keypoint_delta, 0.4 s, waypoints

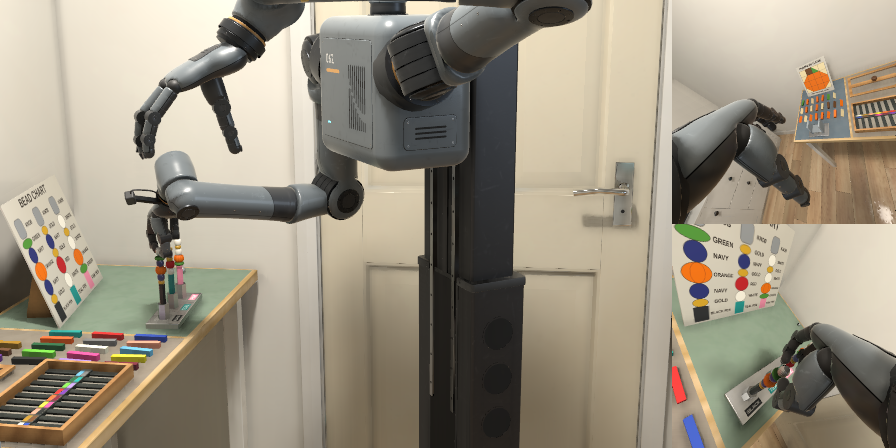R -371 488 1794, -3 100 5, -35 -6 94, 11, tips 17 27 107, 26 65 109, 6 44 69, -13 42 61. L -192 168 1156, -6 100 -1, 93 6 37, 96, tips 17 13 122, 29 -106 123, 6 -107 125, -18 -107 121. Base. Camera 639, -1 23 97, 100 2 0

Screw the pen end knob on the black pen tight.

R500500504510501501477500487t500500500i500500500m500499505r500499504 L500500499 B500500500
